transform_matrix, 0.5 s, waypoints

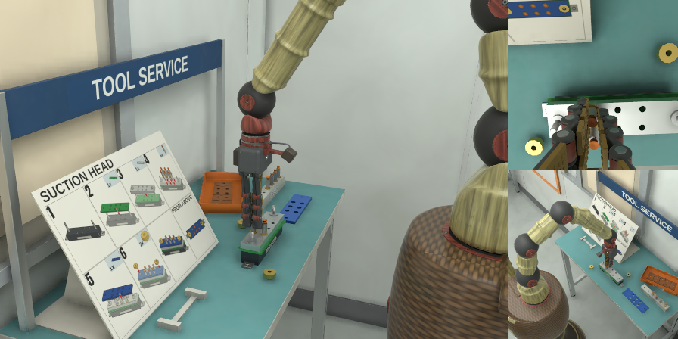R 532 -26 85, -1 0 -100, 12 -99 0, 8. Base. Camera 45 985 605, 41 -85 -34, -90 -44 3
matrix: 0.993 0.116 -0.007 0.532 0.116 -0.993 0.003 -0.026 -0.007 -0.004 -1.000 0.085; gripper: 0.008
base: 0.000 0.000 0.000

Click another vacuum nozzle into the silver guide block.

matrix: 0.993 0.116 -0.005 0.533 0.116 -0.993 0.002 -0.026 -0.005 -0.003 -1.000 0.083; gripper: 0.000
